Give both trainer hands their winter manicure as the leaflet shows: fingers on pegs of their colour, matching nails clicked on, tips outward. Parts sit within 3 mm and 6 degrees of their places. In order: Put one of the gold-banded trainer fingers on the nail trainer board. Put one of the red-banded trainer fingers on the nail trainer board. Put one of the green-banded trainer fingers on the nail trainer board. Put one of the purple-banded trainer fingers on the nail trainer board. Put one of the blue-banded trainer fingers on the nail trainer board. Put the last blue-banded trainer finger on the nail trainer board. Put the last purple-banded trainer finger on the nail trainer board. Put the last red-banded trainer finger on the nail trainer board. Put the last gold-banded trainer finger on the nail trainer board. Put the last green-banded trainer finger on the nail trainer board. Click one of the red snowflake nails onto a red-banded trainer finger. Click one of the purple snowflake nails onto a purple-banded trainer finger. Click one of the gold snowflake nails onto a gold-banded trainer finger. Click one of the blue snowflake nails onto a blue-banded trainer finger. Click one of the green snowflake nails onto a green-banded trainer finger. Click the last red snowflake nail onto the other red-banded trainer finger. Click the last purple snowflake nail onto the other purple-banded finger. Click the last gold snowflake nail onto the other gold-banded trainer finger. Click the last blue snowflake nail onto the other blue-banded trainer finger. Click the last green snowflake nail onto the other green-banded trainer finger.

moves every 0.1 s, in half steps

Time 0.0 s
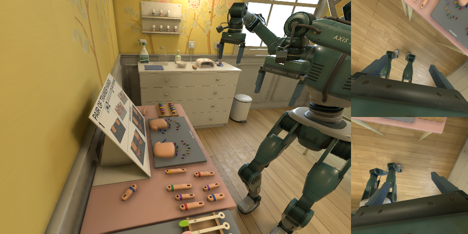C530 R572542470500600499445501583110e617497530 L586554380500600500446500584110e637516327

hold
B503499498
B509495494
B518491489
B528486484
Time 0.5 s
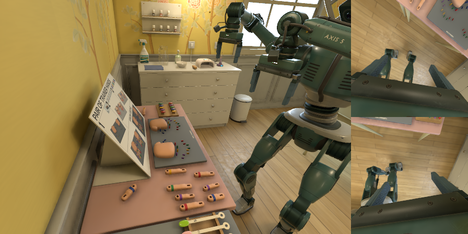C530 R568542472500600499447501585110e615497531 L580554382500600500448500585110e632516327

B537481478
B544477473
B549474469
B554471467
B558469465
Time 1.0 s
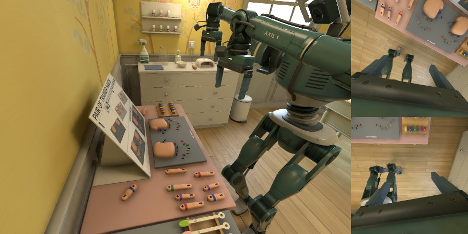C530 R544542482500600499456501590110e599497535 L547554391500600500458500591110e595516331

B560468463
B560468462
B559468463
B557469465
B554472467
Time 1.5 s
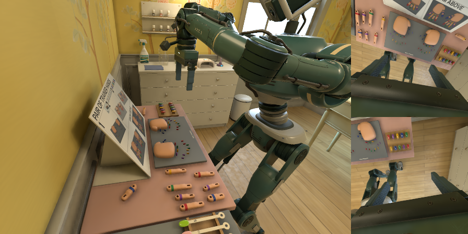C530 R518542499500600499469501595110e579497543 L507554408500600500470500596110e547516342

B549475470
B542478474
B535482479
B527486484
B518491489
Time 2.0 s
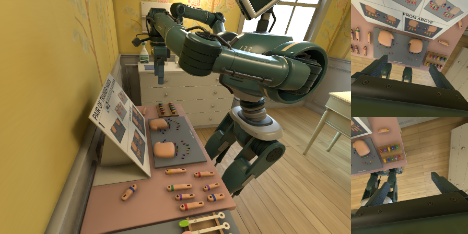C530 R502542510500600499477501597110e566497550 L484554421500600500478500598110e516516353

B508496494
hold
hold
hold
hold
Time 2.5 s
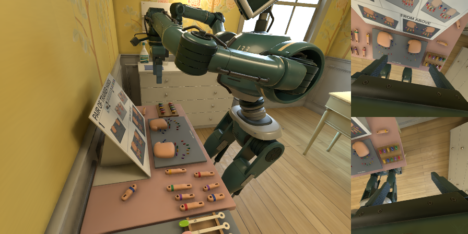C530 R502542511500600499477501597110e565497551 L484554421500600500479500598110e513516354

hold
hold
L508514483500500500460e505498478
L516532462500500500460e512498453
L524554436500500500460e518516428
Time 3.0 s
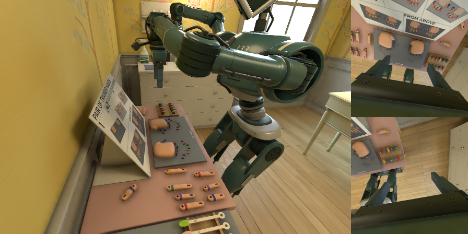C530 R502542511500600499477501597110e565497551 L486559416499600500479500598093e514516349

L532570420500500500460e528530411
L536578411502500499460e536542405
L538578410501500497460
L538578410499500498460
L536578409500500500465
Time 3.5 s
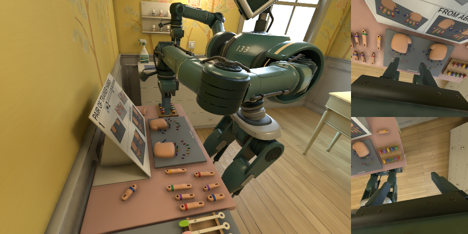C530 R502542511500600499477501597110e565498551 L495580392500600500479500598048e524527325

L536578409
L537578408
L537578408
L536578411
L535580414
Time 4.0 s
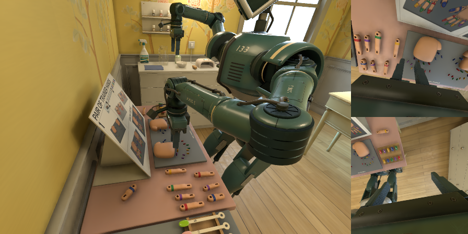C530 R502542511500600499477501597110e565498551 L505601367500600501479499598027e544538305

L532578422
L520566447
L509552476
L503530492
hold
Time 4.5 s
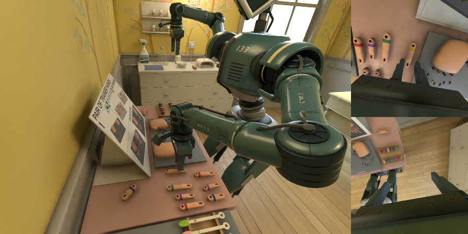C530 R502542511500600499477501597110e565498551 L509615358500600500480500598027e555543300

hold
hold
L503512501500504500500
L504526500500508500500
L504530498
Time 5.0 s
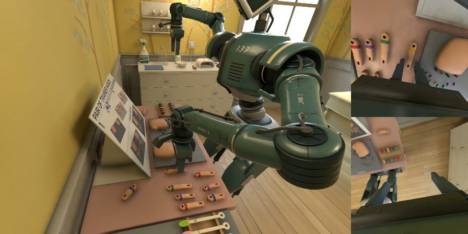C530 R502542511500600499477501597110e565497551 L510618358500600500483500599027e555544300

L502524499
L500516500
L500508500
hold
hold
L500500500500500500473
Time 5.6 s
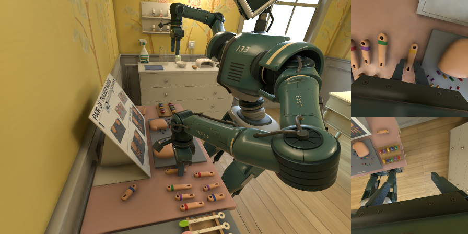C530 R502542511500600499477501597110e565497551 L510621357500600500483500599027e555546300

hold
hold
hold
hold
hold
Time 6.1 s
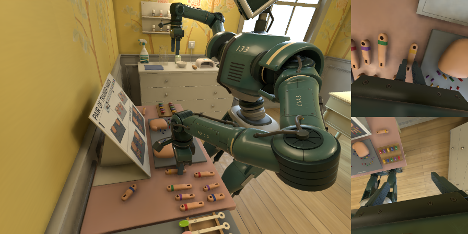C530 R502542511500600499477501597110e565497551 L510621357500600500483500599015e555546300

L501476502
L503454507500502500500
L513442534499508498500
L523446564499514498500
L532468591498520501500e441500534
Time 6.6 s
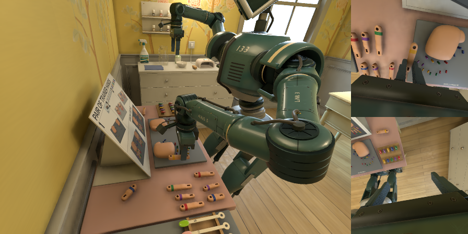C530 R502542511500600499477501597110e565497551 L512610365500600500489500599015e552543301

L537492600500524500500e432510544
L528512577500518500500e444514541
L516524545500510500500e469520527
L506518519502504499500
hold
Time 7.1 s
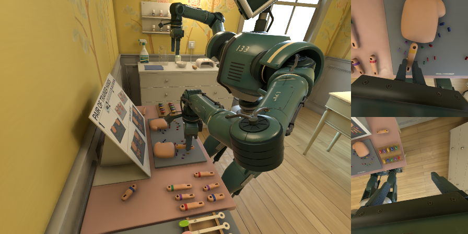C530 R502542511500600499477501597110e565497551 L519612382500600500502500600015e540547310

hold
L500500500
hold
L503506503
L504510505
L503514503
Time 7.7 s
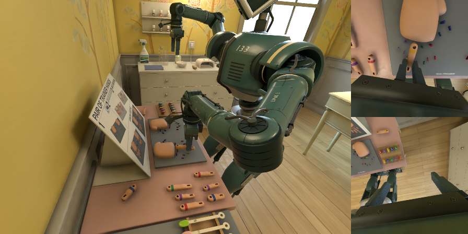C530 R502542511500600499477501597110e565497551 L519613382500600500502500600015e540547310

L501518502
L500518500
L500518500
L500514500
L500510500
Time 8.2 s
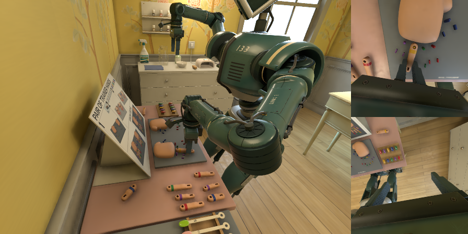C530 R502542511500600499477501597110e565497551 L519618382500600500502500600015e541550311

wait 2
L499504498500498500510
L499504498500498500505
L499504498
hold
L499500498
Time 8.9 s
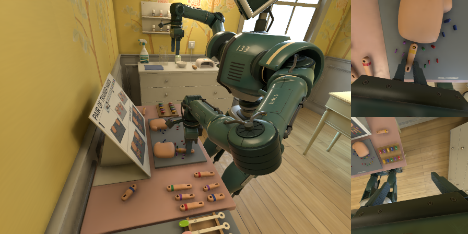C530 R502542511500600499477501597110e565497551 L519618383500600500501500600020e541550311

L499484498
L504464494
L518454472500496500500
L535458447500490500507
L551474424500486500500
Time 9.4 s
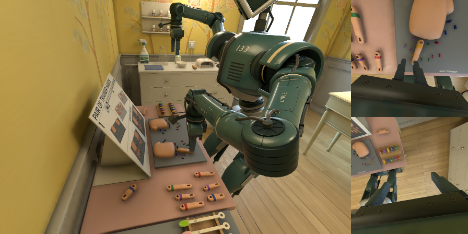C530 R502542511500600499477501597110e565497551 L523609376500600500498500600025e547545305

L557492413500486500500
L556512415500486500500
L549524425499486498500
L530534451499490498500
L512536479e522498495
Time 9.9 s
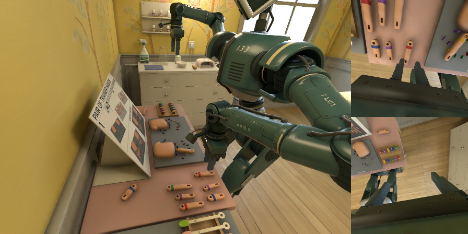C530 R502542511500600499477501597110e565497551 L535612357500600500486500599027e574541293

L502524495
hold
hold
hold
L501508497
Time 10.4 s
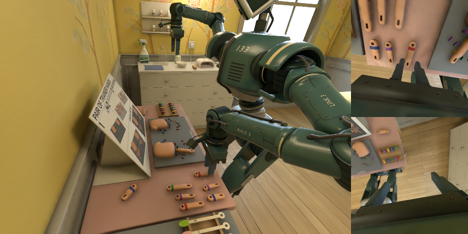C530 R502542511500600499477501597110e565497551 L536616356500600500485500599027e574541293

L505516496
L505520496
L501520497
L500516500
L498508501
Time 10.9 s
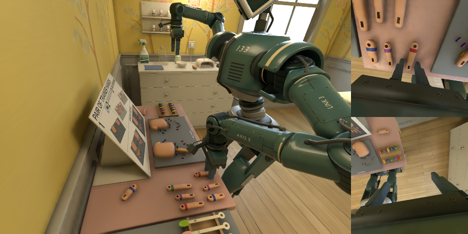C530 R502542511500600499477501597110e565497551 L537620355500600500485500599027e574543293

hold
L500500500
L500500500500500500473
hold
hold
hold
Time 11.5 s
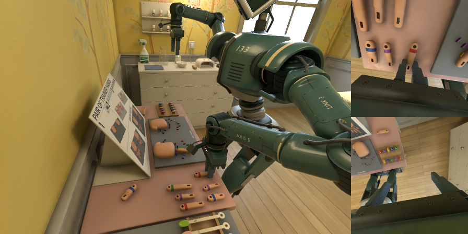C530 R502542511500600499477501597110e565497551 L537621355500600500485500599016e574543294

hold
hold
L500478500
L498456505500502500500
L489442529
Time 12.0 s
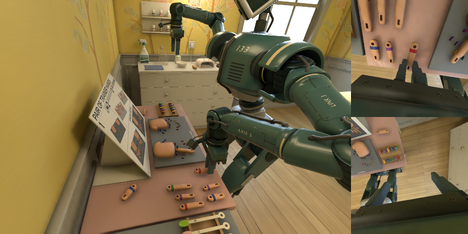C530 R502542511500600499477501597110e565497551 L536615356500600500486500599016e575541293

L480444557500504500500
L468464585500506500500
L461488603500508500500e363522560
L458500611499508498500
L456500612500508500500
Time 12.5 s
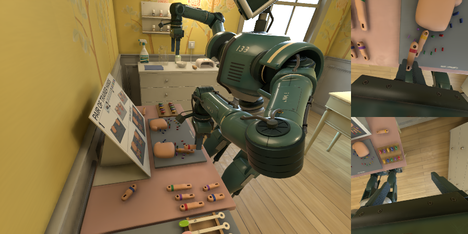C530 R502542511500600499477501597110e565497551 L527608381500600499492501600016e546545305

L457500614500506500500
L457500614501506502500
L457500614503508501500e421512606
L457500614503508501500e432504608
L456500610501508502500
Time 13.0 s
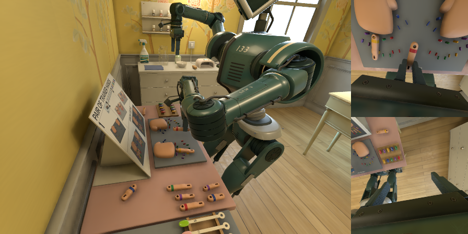C530 R502542511500600499477501597110e565497551 L516608412500600500498500600016e521550334

L459502604501508502500
L471516572
L484526538
L493520514
L497508503
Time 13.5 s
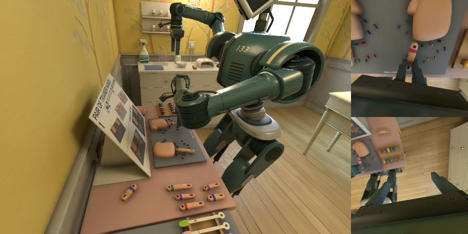C530 R502542511500600499477501597110e565497551 L510612426500600500501500600016e516553350

hold
hold
L500504500
L500506500
L500512500
L500516500
